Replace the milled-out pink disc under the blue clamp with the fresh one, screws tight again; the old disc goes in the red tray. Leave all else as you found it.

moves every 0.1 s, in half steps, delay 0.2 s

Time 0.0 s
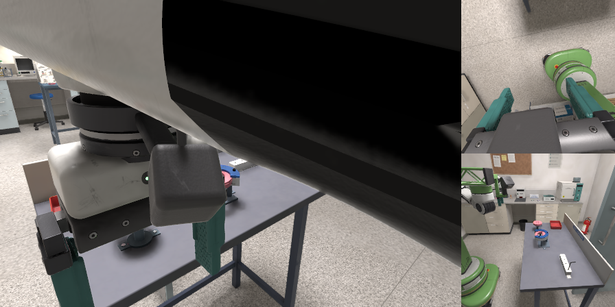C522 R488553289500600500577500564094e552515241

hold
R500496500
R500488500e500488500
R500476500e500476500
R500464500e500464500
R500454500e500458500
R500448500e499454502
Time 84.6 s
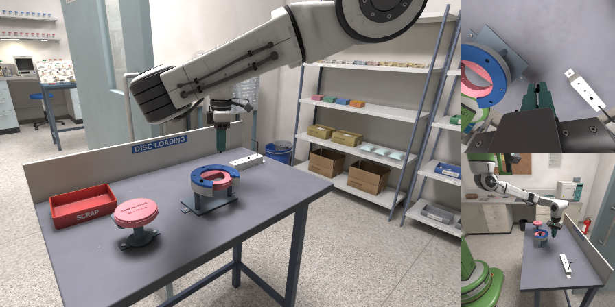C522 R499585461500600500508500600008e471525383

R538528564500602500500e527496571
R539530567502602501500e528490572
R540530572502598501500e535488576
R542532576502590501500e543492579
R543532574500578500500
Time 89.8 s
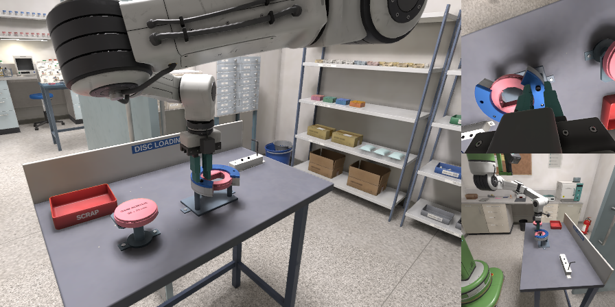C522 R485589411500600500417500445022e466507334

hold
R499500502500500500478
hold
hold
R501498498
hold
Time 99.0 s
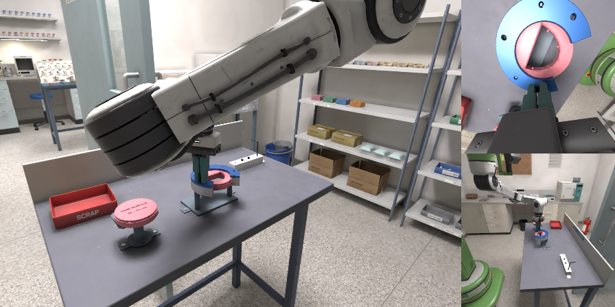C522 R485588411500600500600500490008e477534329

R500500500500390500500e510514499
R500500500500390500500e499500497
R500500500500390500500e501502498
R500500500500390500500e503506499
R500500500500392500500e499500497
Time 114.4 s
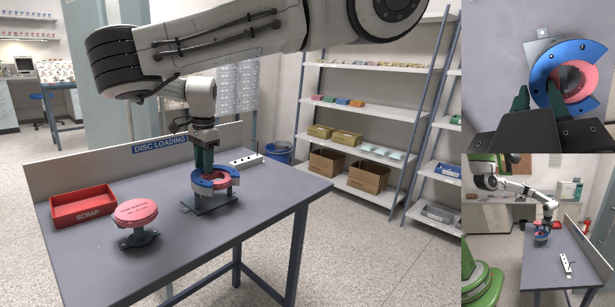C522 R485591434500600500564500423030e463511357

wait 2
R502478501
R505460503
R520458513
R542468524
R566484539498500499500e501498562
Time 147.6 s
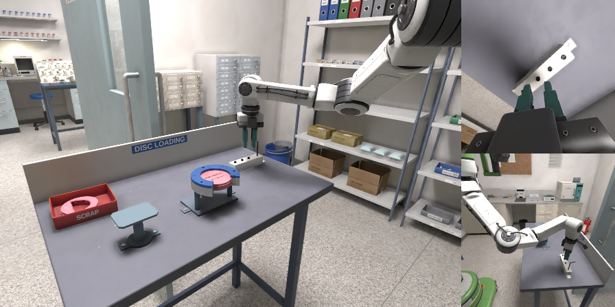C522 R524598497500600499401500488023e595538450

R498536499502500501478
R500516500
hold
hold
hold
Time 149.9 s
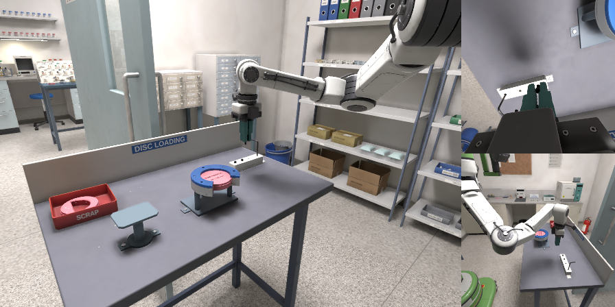C522 R517580469500600500429500430008e600534452

R476488395499404502500
R476488395497412501500e473486509
R476488395498424499500e464492506
R478496406500442500500
R482508423500460500500
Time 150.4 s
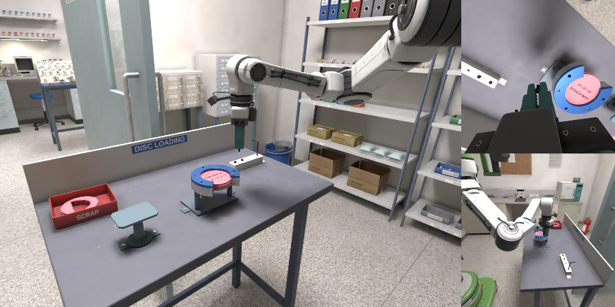C522 R510577441500600500504500400008e594530455

R489526450498480499500
R496538476
R499528494
hold
hold
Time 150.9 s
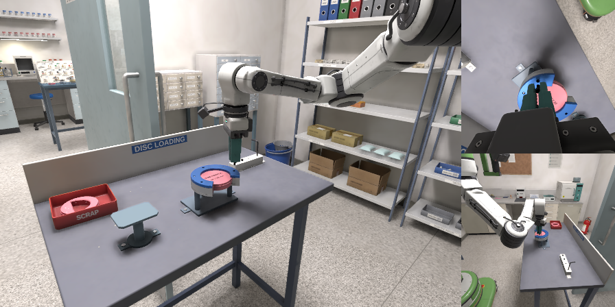C522 R508582430501600500522500403008e589532454

hold
R500512500
R499524502
R499528502
R500524500
R501514498
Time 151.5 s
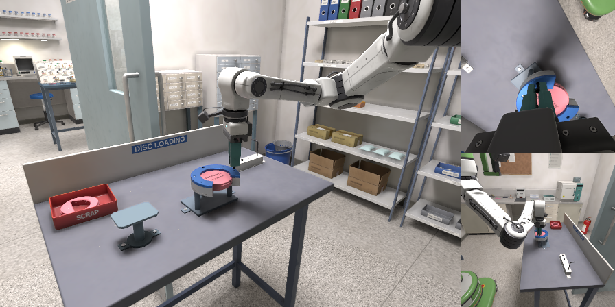C522 R507586430500600500522500403008e590534453

R501506498
hold
hold
R500500500499544502500e505528484
R500500500499590502500
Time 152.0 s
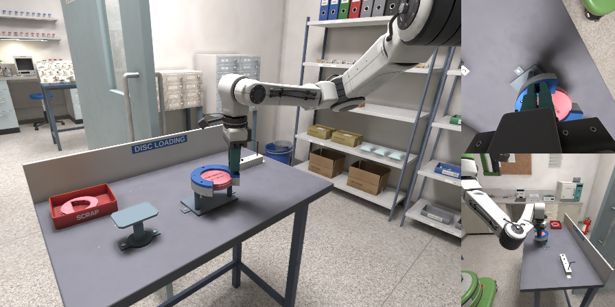C522 R507589430500600500522500402008e590535452

R500500500500610500500
R498500499500612500500e499558457
R499500497500612500500e498544466
R499500497500612500500e499522483
R499500497500612500500e499508494
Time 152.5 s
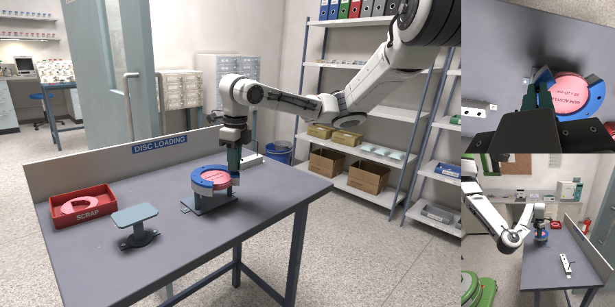C522 R507589430500600500444500417008e590545445

R499500497500612500500e499500502
R499500497500610500500e500496504
R499500497500610500500e500500500
R499500497499612502500e499502497
R498500496499612502500e500504496
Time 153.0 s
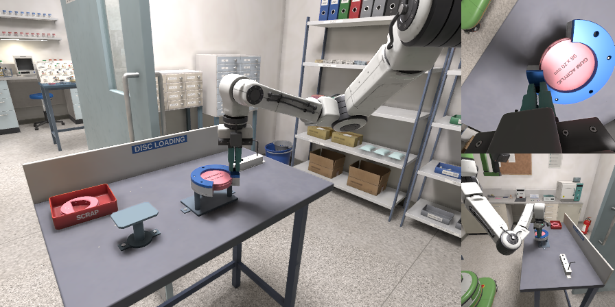C522 R508589430500600501401500515008e590548443

R498500496499612502500e499506494
R497500498499612502500e499506494
R497500498499610502500e500500500
R497500498499610502500e499498502
R497500498499612502500e498502499
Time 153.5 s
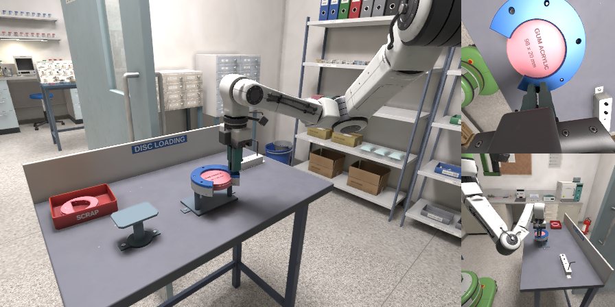C522 R508589430500600500461500592008e590549443

R497500498499612502500e499504497
R497500498499612502500e499498502
R497500498499612502500e501496503
R496500500500612500500e498500499
R497500501500612500500e499504497
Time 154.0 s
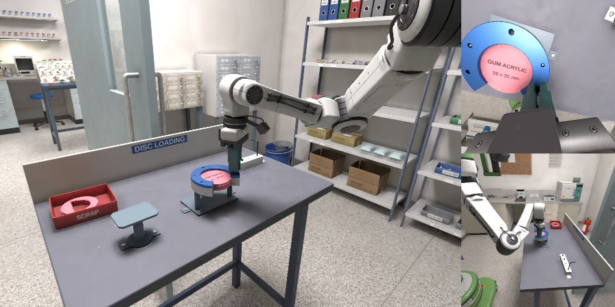C522 R508589430500600500558500581008e590549443

R497500501501612503500e502500501
R497500501502612501500e501496503
R497500501500612500500e500500500
R497500501500612500500e499504497
R497500501502612501500e499516487
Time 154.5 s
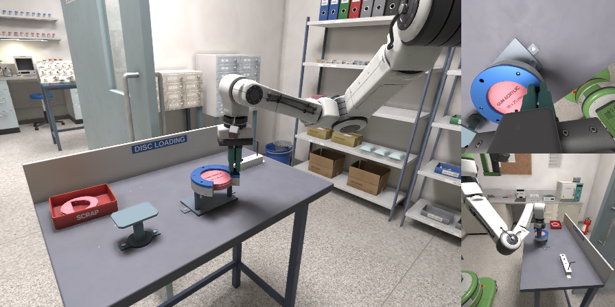C522 R508589430500600500600500493008e590549443

R497500501502604501510e499512490
R498500499500566500507
hold
hold
R500500500
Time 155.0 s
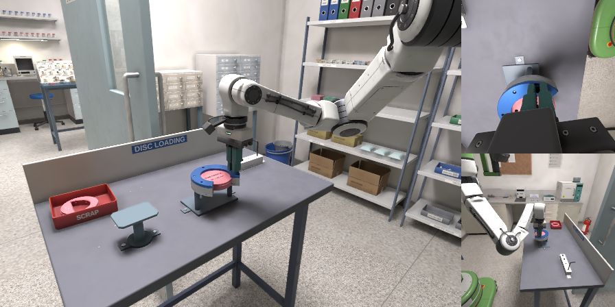C522 R507589430500600500571500430008e590551441

R500500500500500500500
R500498500500494500500
R500498500500456500500e505474522
R502496501502414501500
R502496501500394500500
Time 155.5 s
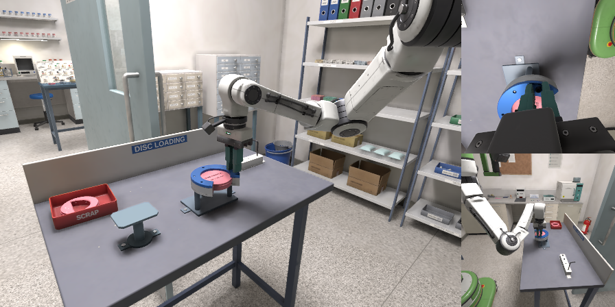C522 R507589430500600500580500440015e590549442

R501498498500390500500
R500500500500390500500e502468523
R502500501500390500500e503492507
R500500500498390499500e502496504
R500498500500390500500e502500501
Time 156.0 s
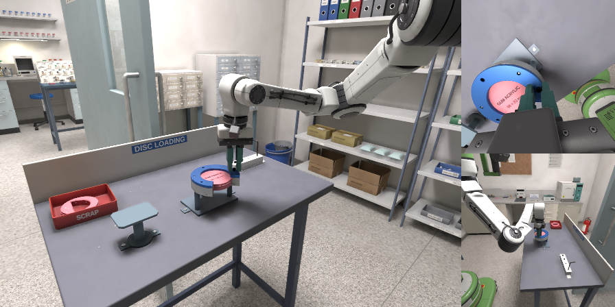C522 R508589430500600501594500534015e591540449

R500498500500390500500e502504497
R501500498500390500500e502498501
R500500500500390500500e499498502
R500500500500390500500e499504497
R500498500500390500500e499504497
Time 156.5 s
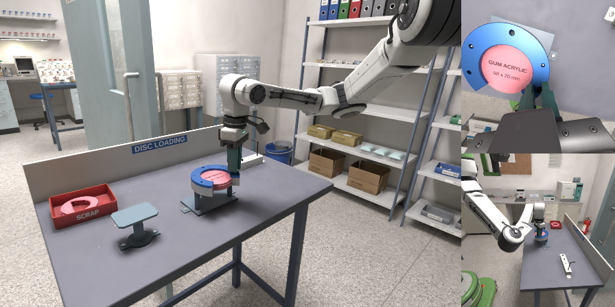C522 R508589430500600500522500598015e591539450

R500498500500390500500e500502500
R500500500500390500500e500500500
R500500500500390500500e500500500
R500500500500390500500e500500500
R500500500502390501500e500500500
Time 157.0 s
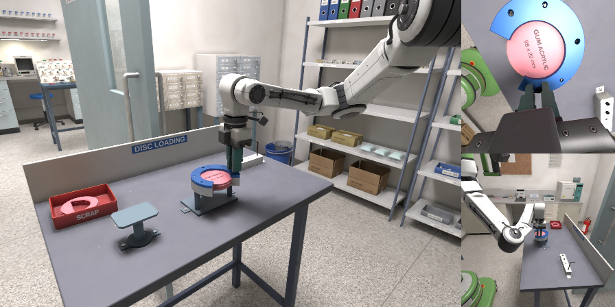C522 R507589430500600500437500578015e591540449

R501498498502390501500e500498500
R501498498500390500500e500500500
R500500500500390500500e500500500
R500500500500388500500e500500500
R502500501500388500500e500500500
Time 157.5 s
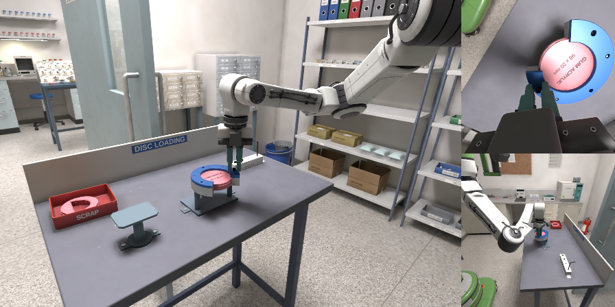C522 R507589430500600500402500478015e591540450

R500498500500390500500e500500500
R500498500500390500500e500500500
R500500500500398500500e501504498
R500500500500436500500
R500500500500476500500
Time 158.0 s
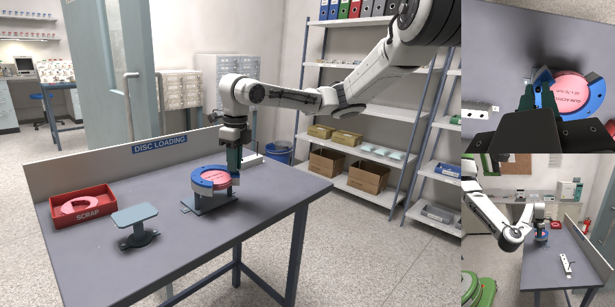C522 R508589430500600500465500406015e590540449

hold
hold
R500498500500500500485
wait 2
R501500498
hold
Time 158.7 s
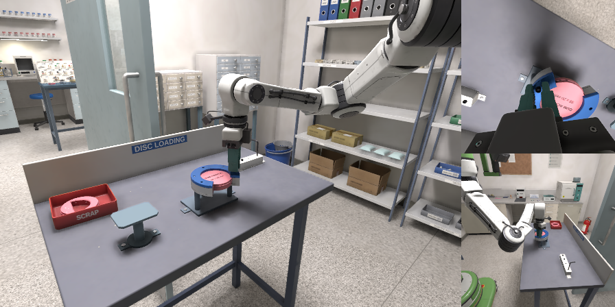C522 R507589430500600500475500403010e590539450

hold
R501500498500508500500
R501500498500544500500e503528480
R501500498500586500500
R501500498500608500500
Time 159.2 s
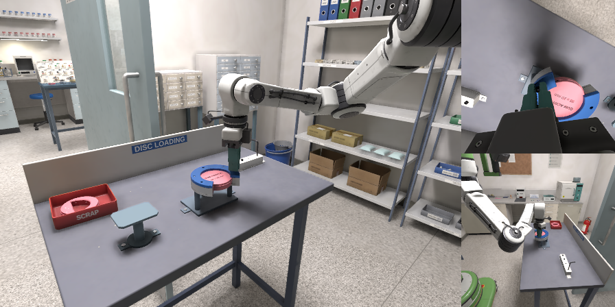C522 R507588430500600500470500405008e590539450

R501500498500612500500e500530477
R501500498500612500500e500506496
R501500498500612500500e502496504
R501500498500612500500e500506496
R501500498500612500500e501508494
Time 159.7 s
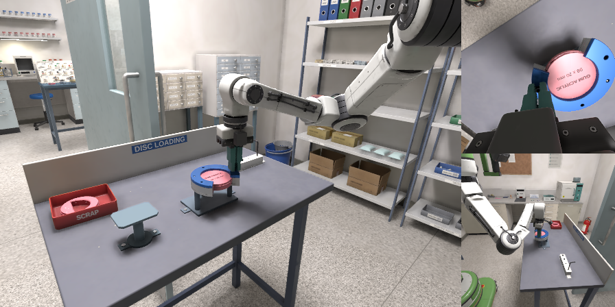C522 R508589430500600500402500480008e590547444

R499500497499612502500e501502498
R499500497499610502500e501502498
R499500497500610500500e499504497
R498500499498612499500e499500502
R498500499499612502500e501496503
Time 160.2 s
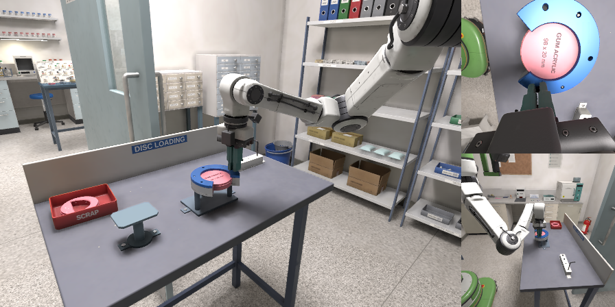C522 R508589430500600501431499573008e590548443

R498500499499612502500e503500499
R498500499499610502500e501502498
R498500499500610500500e502500501
R498500499500610500500e501496503
R498500499499612502500e500500500
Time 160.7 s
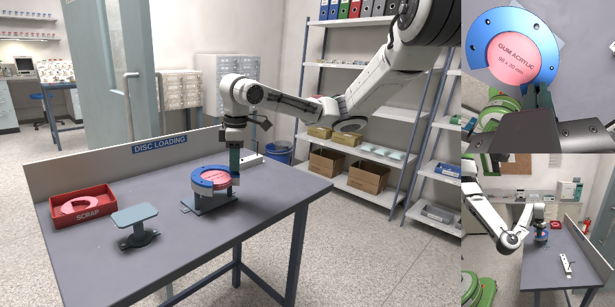C522 R508589430500600500526500597008e590548443

R500500500499612502500e501502498
R500500500500612500500e502500501
R500500500500610500500e501496503
R500500500500610500500e500500500
R500500500500612500500e501504498
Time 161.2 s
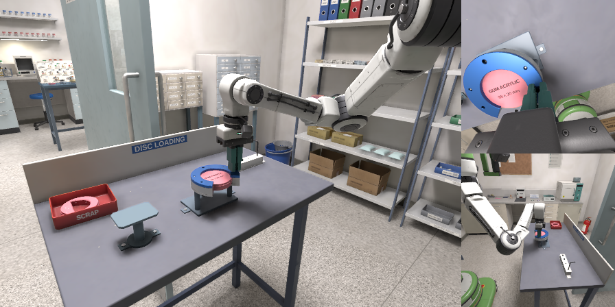C522 R508589430500600500592500539008e590548443

R500500500500612500500e500504496
R500500500500610500500e500514488
R500500500500604500510
R500500500500566500508
R500500500500526500500
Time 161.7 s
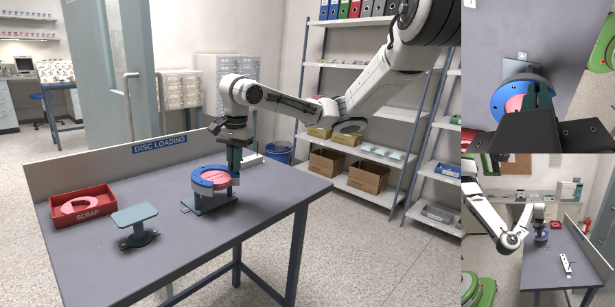C522 R508589430500600500582500443008e590549442

hold
hold
hold
R500500500500492500500e504492509
R500500500500456500500e506474525
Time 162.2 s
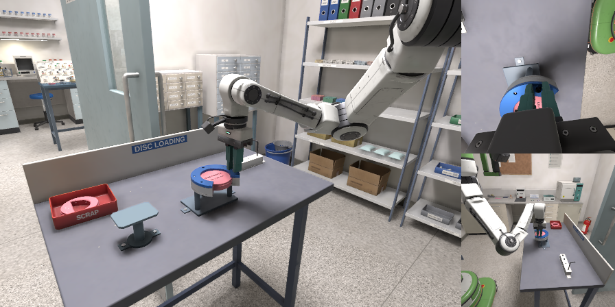C522 R508589430500600500569500427016e590553439

R500498500500418500500
R501498498500400500500
R501500498500396500500e503446540
R500500500500396500500
R500498500500396500500e502478515
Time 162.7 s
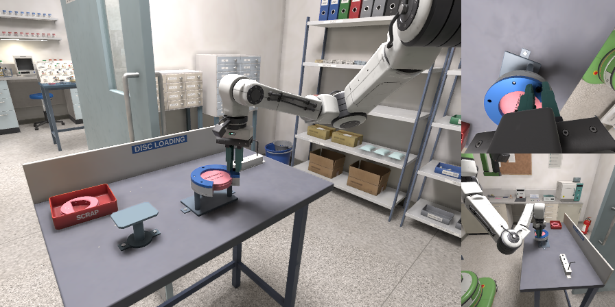C522 R508589430500600500599500487016e590543447

R500498500499396502500e503502499
R500500500499396502500e502498501
R500500500500396500500e499498502
R500500500501396498500e498506496
R501498498500396500500e498500499
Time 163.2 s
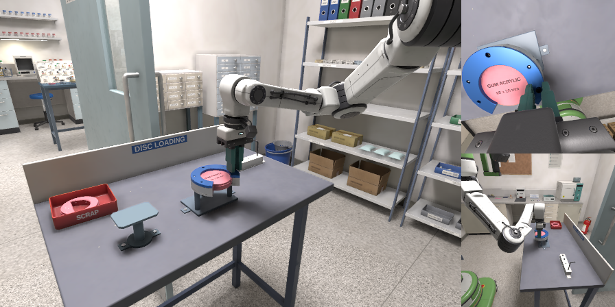C522 R508589430499600500575500566016e591539450

R500498500500396500500e500500500
R500500500500396500500e501496503
R500500500500396500500e500500500
R502498501500396500500e500506496
R500500500500396500500e500502500
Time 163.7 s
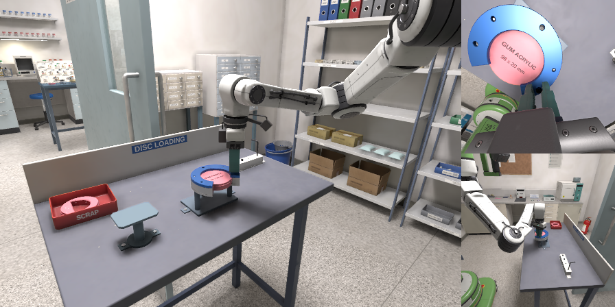C522 R507589430500600500480500598016e591539450

R500500500502396501500e499498502
R501500498502396501500e500500500
R501498498500396500500e501502498
R500500500500396500500e499502497
R500500500500396500500e499502497
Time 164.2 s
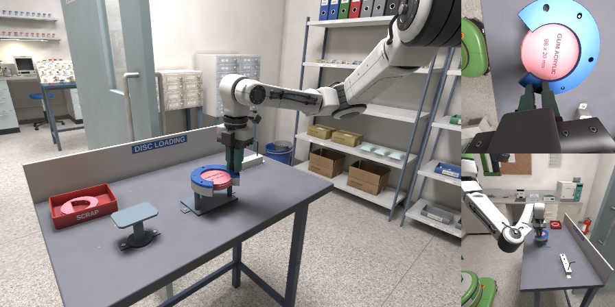C522 R508589430500600500409500540016e591540449

R500500500500404500500e499496502
R500498500502438501500
hold
R500500500500496500500
R500500500
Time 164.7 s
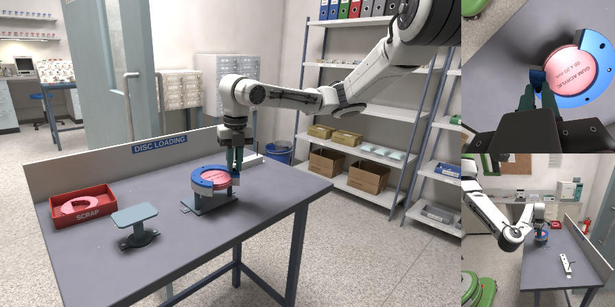C522 R508589430500600500403500476016e591539450

hold
R501498498500502500484
hold
R500500500500500500500
hold
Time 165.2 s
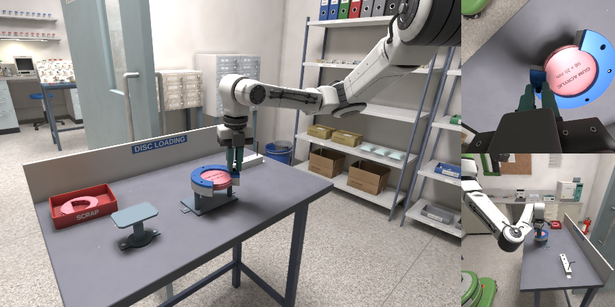C522 R508589430500600500403500477016e591539450

hold
hold
R500498500500506500500
R500498500500542500500
R500498500500582500500
